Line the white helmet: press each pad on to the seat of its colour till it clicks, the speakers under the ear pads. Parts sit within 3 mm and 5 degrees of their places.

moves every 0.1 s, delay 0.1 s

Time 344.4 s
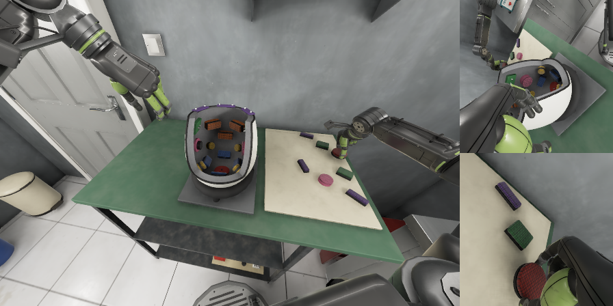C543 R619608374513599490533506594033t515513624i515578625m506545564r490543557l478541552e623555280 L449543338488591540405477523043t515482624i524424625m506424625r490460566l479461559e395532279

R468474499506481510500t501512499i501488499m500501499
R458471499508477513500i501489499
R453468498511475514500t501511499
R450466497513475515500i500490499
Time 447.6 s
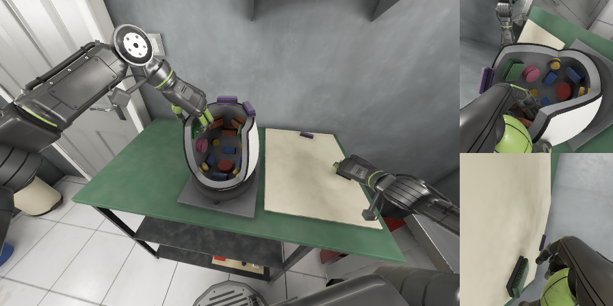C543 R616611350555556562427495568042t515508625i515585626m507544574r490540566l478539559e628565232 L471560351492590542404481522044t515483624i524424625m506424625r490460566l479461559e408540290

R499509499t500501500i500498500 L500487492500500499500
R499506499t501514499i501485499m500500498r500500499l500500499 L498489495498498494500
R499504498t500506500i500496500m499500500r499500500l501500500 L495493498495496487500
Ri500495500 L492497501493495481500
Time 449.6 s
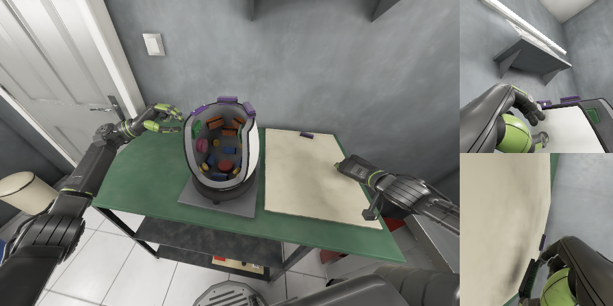C543 R616610349555556562427495569032t517513624i515576625m506545563r490542557l478541551e628565233 L458564356594533496468586459014t515468624i524439625m506439625r490460566l479461559e405587279

Rm500500499r500501499 Lt501491497i499504499m500505498r500500499
Rt500525496i503477495 Lt499502501i501499501m500499501r500500501
Rt500523496i503478495
R498495500t500521496i503480496 Lr500500501
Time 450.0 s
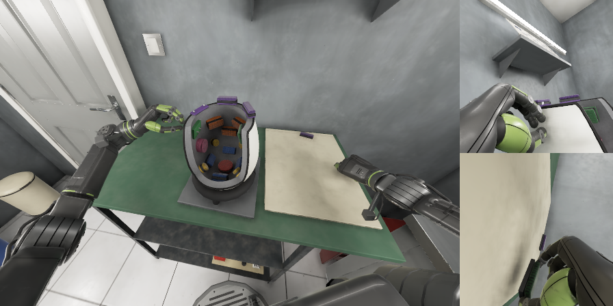C543 R616610349555556562427495569032t516513624i515576625m506545563r490543556l478541551e628565233 L459564356594533497468586459007t515463623i523441625m506442625r490460566l479461559e405588279

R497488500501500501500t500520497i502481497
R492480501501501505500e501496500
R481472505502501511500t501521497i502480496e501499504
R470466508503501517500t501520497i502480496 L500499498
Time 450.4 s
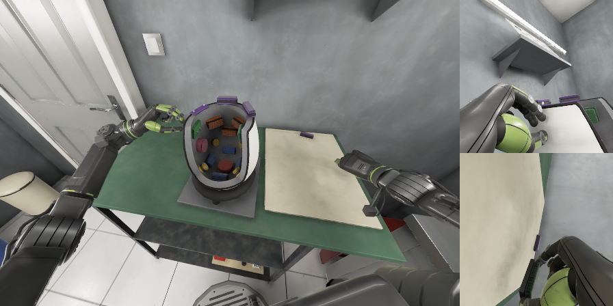C543 R613604350552559562428490569032t515514624i515577626m506545562r490543556l478541551e628563233 L459564356594533497468586459012t515466624i524440626m506440625r490460566l479461559e404587279

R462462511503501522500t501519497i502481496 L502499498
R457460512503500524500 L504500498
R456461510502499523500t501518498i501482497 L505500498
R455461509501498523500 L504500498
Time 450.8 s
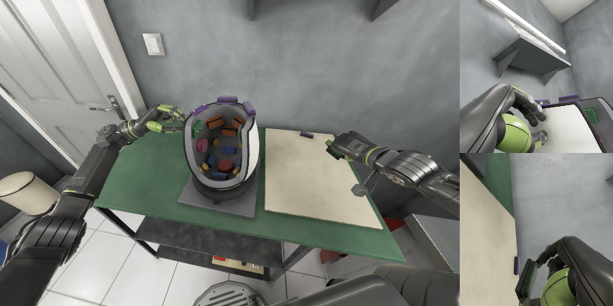C543 R595588355530570565436464568023t515519624i516570625m506545562r490543556l478541551e629563238 L460564356594533497468586459012t515467624i524440626m506440625r490460566l479461559e405588279

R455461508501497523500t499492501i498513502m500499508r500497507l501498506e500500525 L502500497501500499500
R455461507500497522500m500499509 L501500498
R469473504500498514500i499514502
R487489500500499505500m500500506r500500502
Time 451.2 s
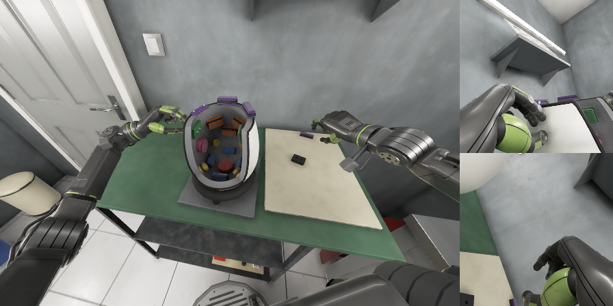C543 R575572359503575566448445566024t515520624i515574625m506544570r490540562l479539556e630562249 L462565355594533497469586460012t515467624i524440626m506440625r490460566l479461559e406589278

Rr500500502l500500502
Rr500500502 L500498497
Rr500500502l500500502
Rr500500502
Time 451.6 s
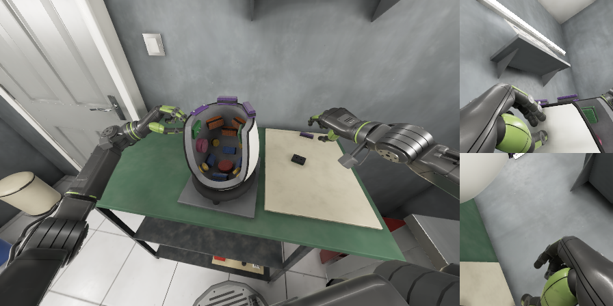C543 R574571359502575566449444566027t515517624i515576625m506543574r490540564l479539559e630562251 L462564355594533497469586460012t515467624i524440626m506440625r490460566l479461559e405589278

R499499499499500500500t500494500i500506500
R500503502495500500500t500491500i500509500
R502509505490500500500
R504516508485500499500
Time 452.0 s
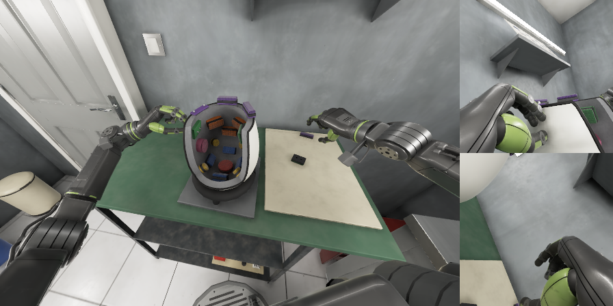C543 R574573360502579561449448569037t515511624i515583625m506543574r490540566l478539559e630561252 L462564355594533497469586460012t515467624i524440626m506440625r490460566l479461559e405589278

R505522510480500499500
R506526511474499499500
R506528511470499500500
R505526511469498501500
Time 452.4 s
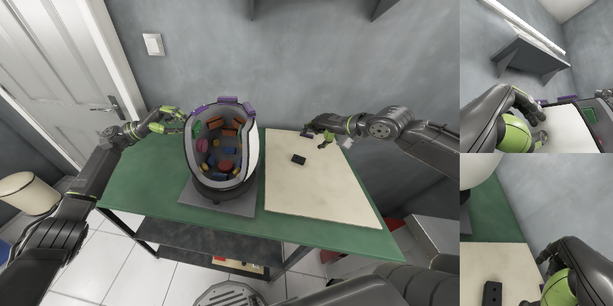C543 R577584364502595531448474582040t514509624i515585625m506543574r490540566l479539559e629554263 L462564355594533497469586460012t515467624i524440626m506440625r490460566l479461559e405589278

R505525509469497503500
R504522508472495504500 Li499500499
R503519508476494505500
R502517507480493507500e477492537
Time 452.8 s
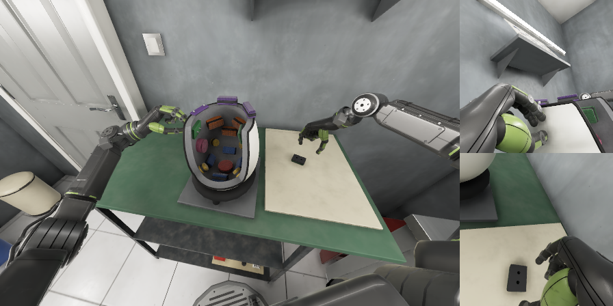C543 R579596367497599486443510582040t515509624i515585625m506543574r490540566l479539559e622547281 L462565355594533497469586460012t515467624i524440625m506440625r490460566l479461559e405589278

R501515507484491509500
R500513507489490510500 Li501500501
R500512507492489512500
R500510506496489513500
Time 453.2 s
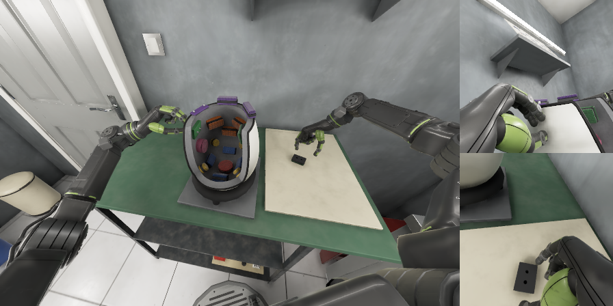C543 R579603369487592463429518569040t515509624i515585625m506543574r490540566l479539559e612547296 L462565355594533497469586460012t515467624i524440625m506440625r490460566l479461559e405589278

R499509506500490512500
R498507504502492511500
R497506502503494509500
R498506499502496506500
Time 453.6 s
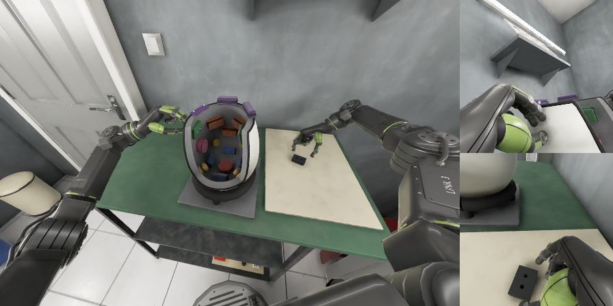C543 R578607372476588459418504557040t515509624i515585625m506543574r490540566l479539559e603553306 L462565355594533497469586460012t515467624i524440626m506440625r490460566l479461559e405589277

R498506498501498503500e494512502
R498503498e497508500
hold
hold
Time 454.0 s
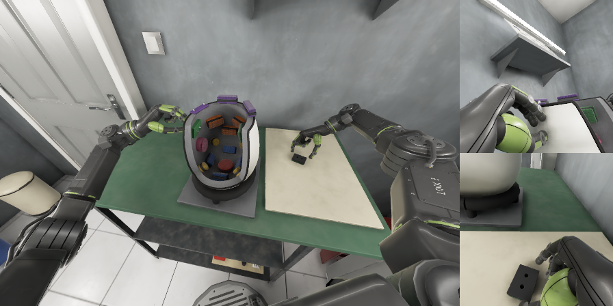C543 R578609372473588460417499555040t515509624i515585625m506543574r490540566l479539559e601557307 L462564355594533497469586460012t515467624i524440626m506440625r490460566l479461559e405590278

R499500498
R499499498
R498500496
R498502495501500500500
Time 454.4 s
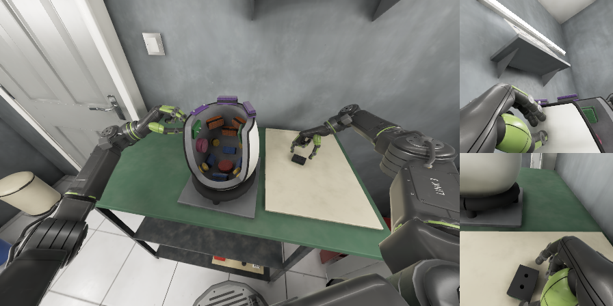C543 R578610372473588460417500555040t515509624i515585625m506543574r490540566l479539559e601557307 L462564355594533497469586460012t515467624i524440626m506440625r490460566l479461559e405589278

R497504494
R497505494e503507498
R497506495
R497506495
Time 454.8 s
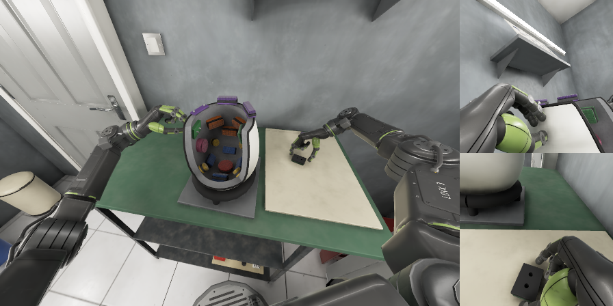C543 R577612370473588461417499555040t515509624i515585625m506543574r490540566l479539559e603559305 L462564355594533497469586460012t515467624i524440626m506440625r490460566l479461559e405589278

R497505495
R497504496
R498502497
hold
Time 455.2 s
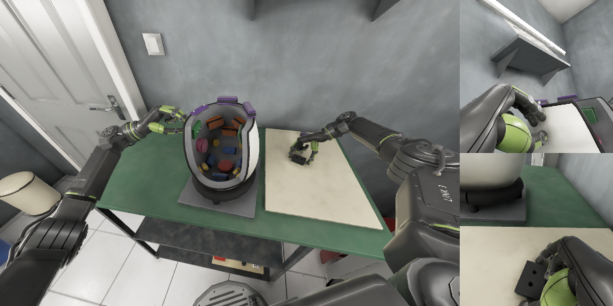C543 R576615369473588461417499555041t515509624i515585625m506543574r490540566l479539559e605560304 L462564355594533497469586460012t515467624i524440626m506440625r490460566l479461559e405589278

hold
Rt501507500i500495500
hold
Ri500495500
Rt500504500i500495500
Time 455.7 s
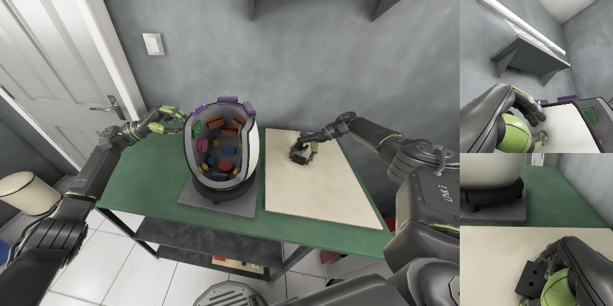C543 R576615369473588461417499555034t515514624i515582625m506543574r490540566l479539559e605560304 L462564355594533497469586460012t515467624i524440626m506440625r490460566l479461559e405589278

Rt500499500i500499500
Rt501520497i502479497m500500498r500500499l500500499
Rt503541487i505459487m500500497r500500497l500500497
Rt506555476i508447475m500500497l501500497
Rt505550480i505452479m500500497r500500497
Rt504545484i503456483m500500497r500500497l501501498
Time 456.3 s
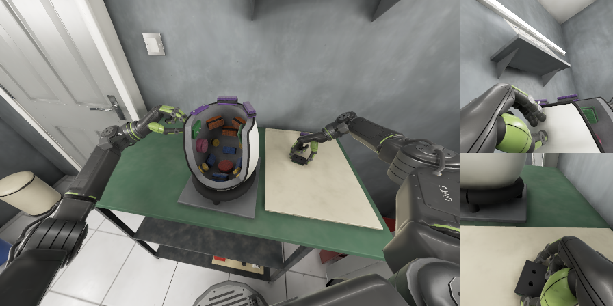C543 R576615369473588461417499555029t515517624i518579626m506544572r490540564l479539557e605560304 L462564355594533497469586460012t515467624i524440626m506440625r490460566l479461559e405589278

Rt504534490i504460489m500500497l501501498
Rt502524494i502467493m500500497r500500497l500500498
Rt502517497i501476497m500500497r500500497l500500498
Rt501509499i498485499m500500497l500500498
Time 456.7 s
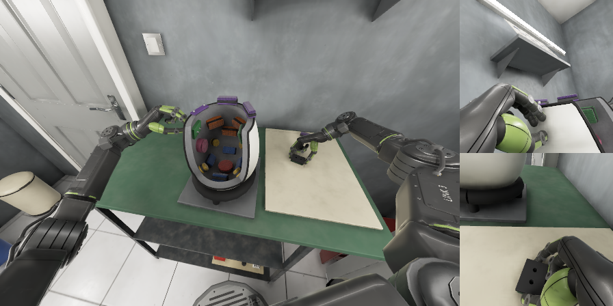C543 R576615369473588461417499555028t515519624i518581625m506544568r491540561l479540555e605560304 L462564355594533497469586460012t515467624i524440626m506440625r490460566l479461559e405589278

Rt501507499i500489499m500500497r500501497l500501498
Rt501506499i500492499m500500497l500501498
Rt501510499i501489499m500501498r499501499
Rt501519497i502481497m500501500r499502500
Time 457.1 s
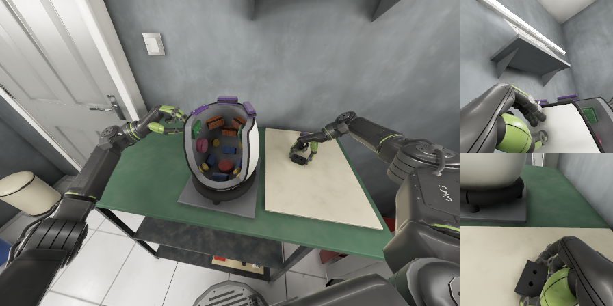C543 R576615369473588461417499555031t516515624i515580625m506544564r491541557l479541552e605560304 L462564355594533497469586460012t515467624i524440626m506440625r490460566l479461559e405589278

Rt502530493i503470493
R499498499t502533491i503467491r500501499
Rm500500499
Rt501527494i503472494r500501498l500501499
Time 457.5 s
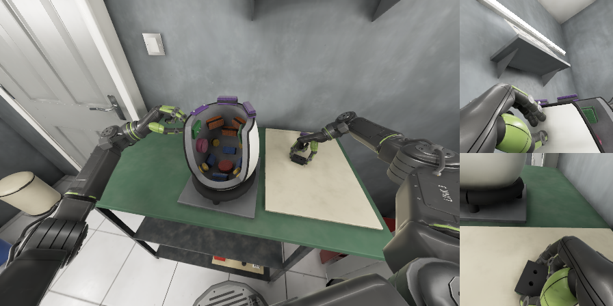C543 R576615369473588461417499555030t516517624i514579625m506545564r490542557l478541551e605560304 L462564355594533497469586460012t515467624i524440626m506440625r490460566l479461559e405589278

Rt501520496i504479496m500501498
Rt500517497i503482497
Rt499512498i502487498
Rt499511499i501488499
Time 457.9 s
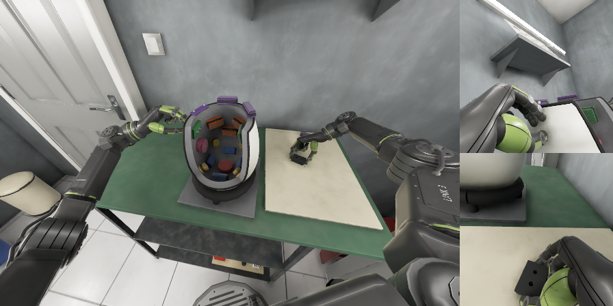C543 R576615369473588461417499555031t516516624i515579625m506546562r490543555l478542550e605560304 L462564355594533497469586460012t515467624i524440626m506440625r490460566l479461559e405589278

Rt500513498i502487499
Rt501519496i503482497m500499501r500500501l500500501
Rt501525494i503476495
Rt502527494i503473494
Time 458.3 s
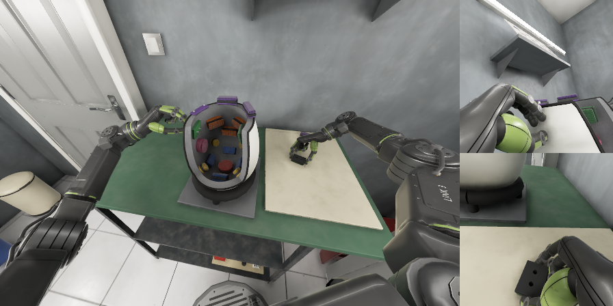C543 R576615369473588461417499555031t515516624i516579625m506545563r490543556l478542551e605560304 L462564355594533497469586460012t515467624i524440626m506440625r490460566l479461559e405589278

R499498498t502528493i503472493
Rt502528494r500500499
R499498498t502526494i502474494
Rt502525495i501475495m500500499
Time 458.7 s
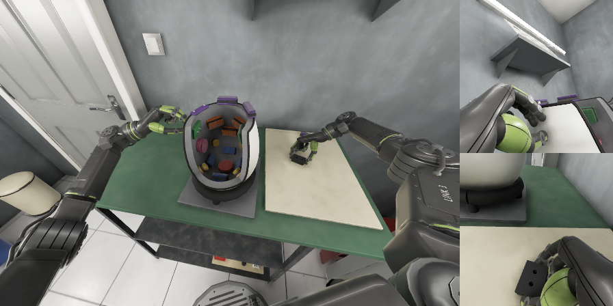C543 R576615369473588461417499555031t515516624i516579625m506545563r490543556l478542551e605560304 L462564355594533497469586460012t515467624i524440626m506440625r490460566l479461559e405589278

Rt502523496i501478496
R499498498t502519497i502481497
R499496498t502517497i502483497
R499493498t501516498i501484498
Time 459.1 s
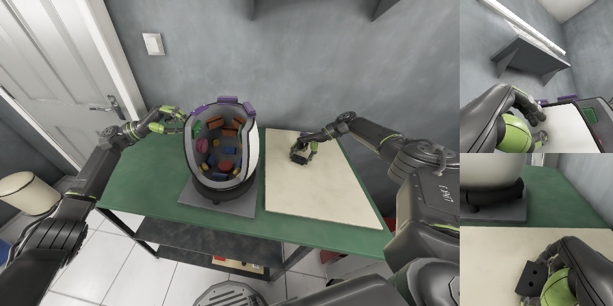C543 R576615369473588461417499555031t515516624i515579625m507545562r490543556l478542551e605560304 L462564355594533497469586460012t515467624i524440626m506440625r490460566l479461559e405589278

R499490498t501517497i501483497
R499488498t501521496i501480496
R499487499t501523495i502479496
R499488499i503478496
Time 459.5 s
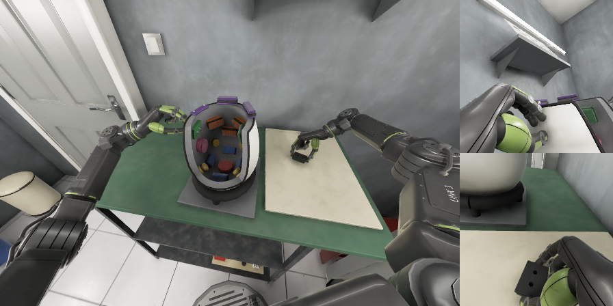C543 R576611369473588461417499555031t515515624i514579625m507545562r490543556l478542551e606559303 L462564355594533497469586460012t515467624i524440626m506440625r490460566l479461559e405589278

R499492498i503478496
Rt501522496
hold
hold
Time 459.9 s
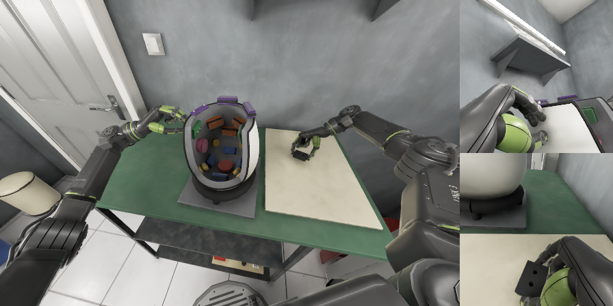C543 R576609369473588461417499555031t515516624i515579625m507545562r490543556l478542551e606558302 L462564355594533497469586460012t515467624i524440626m506440625r490460566l479461559e405589278

R498495498501501498500t501521496i502479496
R497492496502502496500i502480496
R496493495505503493500t501520496
R494496495507504490500i502480497
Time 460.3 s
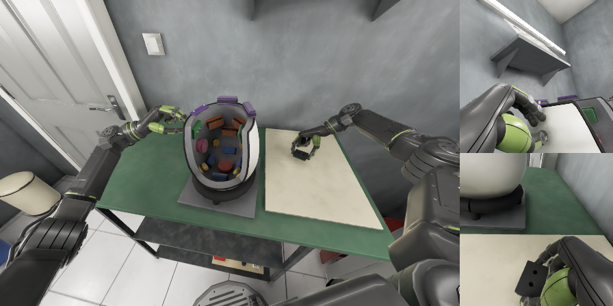C543 R575607368476590463418502557031t515516624i515579625m507545562r490543556l478542551e608556300 L462564355594533497469586460012t515467624i524440626m506440625r490460566l479461559e405589278

R493497495510506488500
R492497495514507487500t501521496
R492497494517506486500t501522496i502478496
R491497494520504486500t502523495i503477495
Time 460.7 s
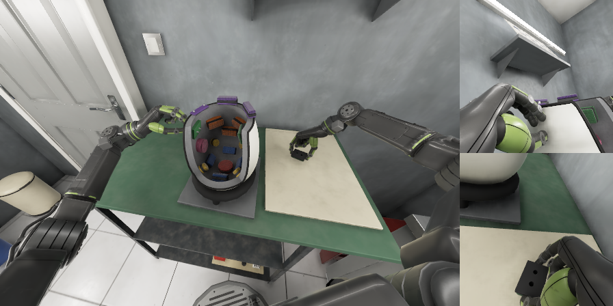C543 R573607367492598482424506565031t515516624i515579625m507545562r490543556l478542551e616553291 L462564355594533497469586460012t515467624i524440626m506440625r490460566l479461559e405589278

R490497494523502486500
R490497494525500485500i503477496
R489497493526496485500
R489497493525493485500
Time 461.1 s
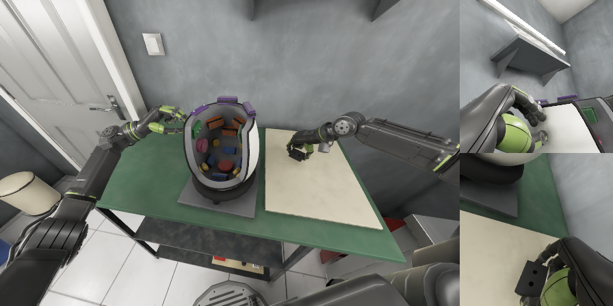C543 R570606367514598517426499568031t515516624i516579625m507545562r490543556l478542551e622552281 L462564355594533497469586460012t515467624i524440626m506440625r490460566l479461559e405589278

R489498492524491485500
R489499492523490486500
R489499491522489485500
R490499491521489485500
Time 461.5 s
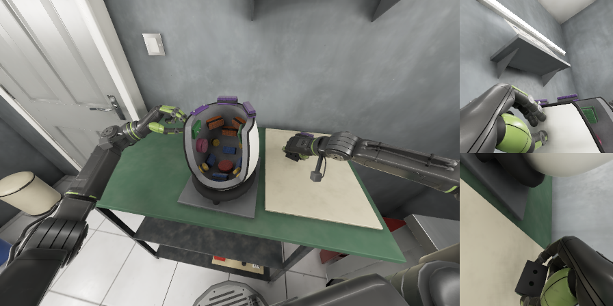C543 R566605365529580553417493555030t515516624i516579626m507545562r490543556l478542551e625553275 L462564355594533497469586460012t515467624i524440626m506440625r490460566l479461559e405589278

R490499491519490486500
R490499492516490488500
R492499493514492490500
R494501494511494492500
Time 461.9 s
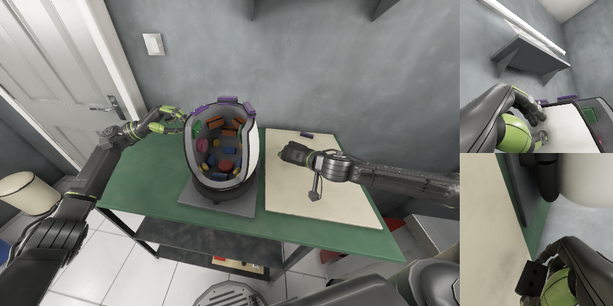C543 R561604363532556576409497541030t515516624i516579626m507545562r490543556l478542551e626554273 L462564355594533497469586460012t515467624i524440626m506440625r490460566l479461559e406589278

R496505496507496495500
R498508498
R499505499
R499501499
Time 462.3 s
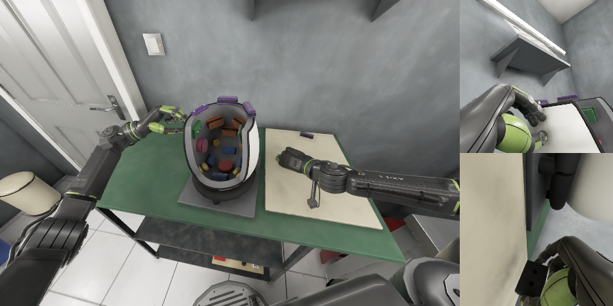C543 R560607362532548582407500537030t515516624i516579626m507545562r490543556l478542551e626555273 L462564355594533497469586460012t515467624i524440626m506440625r490460566l479461559e406589278

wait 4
R500498499
R500498500
hold
hold
